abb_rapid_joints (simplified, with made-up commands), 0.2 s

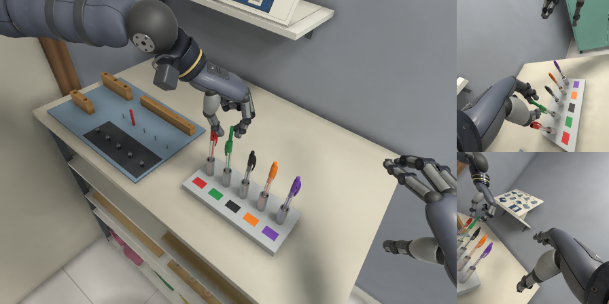R joints 26 77 -48 110 20 14 49, 536 -258 240, 55 48 -68, 51 45 73, 96, tips 15 -12 123, 21 106 124, 4 106 125, -13 107 122, -28 104 102. L joints 70 38 -78 106 60 -53 26, 543 36 199, 4 -10 -99, -70 71 -10, 18, tips 15 -30 124, 24 -63 125, 6 -63 126, -10 -40 66, -21 -39 59. Torso joints 816. Base. Camera 214 -182 553, 58 38 -72, 61 -79 8
T_ROB_R: MoveAbsJ [26.3,77.5,-47.9,110.1,20.4,14.4,48.9], v10, fine, tool0;
T_ROB_R: g_MoveTo 96.0;
T_ROB_R: Set_thumb [15.0,-12.1,123.1];
T_ROB_R: Set_index [21.1,105.7,124.2];
T_ROB_R: Set_middle [4.0,106.4,125.3];
T_ROB_R: Set_ring [-12.5,106.7,121.6];
T_ROB_R: Set_little [-28.2,104.4,102.2];
T_ROB_L: MoveAbsJ [70.4,38.4,-78.5,105.9,60.1,-52.7,25.8], v10, fine, tool0;
T_ROB_L: g_MoveTo 17.5;
T_ROB_L: Set_thumb [15.3,-30.5,124.3];
T_ROB_L: Set_index [24.0,-63.0,125.3];
T_ROB_L: Set_middle [6.1,-63.0,125.7];
T_ROB_L: Set_ring [-9.7,-40.0,65.7];
T_ROB_L: Set_little [-21.5,-39.2,59.2];
Set_torso [816.3];
Set_base [0.0,0.0,0.0];

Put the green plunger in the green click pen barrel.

T_ROB_R: Set_thumb [14.9,-12.0,123.1];
T_ROB_R: Set_index [21.1,105.6,124.3];
T_ROB_R: Set_middle [3.9,106.3,125.3];
T_ROB_R: Set_ring [-12.6,106.7,121.6];
T_ROB_R: Set_little [-28.2,104.3,102.2];
T_ROB_L: g_MoveTo 7.8;
T_ROB_L: Set_thumb [15.3,-35.5,124.3];
T_ROB_L: Set_index [24.0,-58.0,125.3];
T_ROB_L: Set_middle [6.1,-57.0,124.7];
T_ROB_L: Set_ring [-9.8,-40.1,65.5];
T_ROB_L: Set_little [-21.6,-39.2,58.9];
Set_base [0.1,0.0,0.0];
